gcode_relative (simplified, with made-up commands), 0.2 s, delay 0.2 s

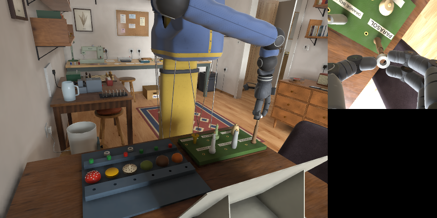R 673 39 928, -4 14 -99, -51 85 14, 17, tips 0 -21 158, 15 18 160, -15 18 160. Base. Camera 1311 -720 1293, -86 35 -36, 37 93 3

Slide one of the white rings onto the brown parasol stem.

G91 G1 X-0.1 Y0.1 Z-0.5 A0.1 B0.1 C0.0 S2.1
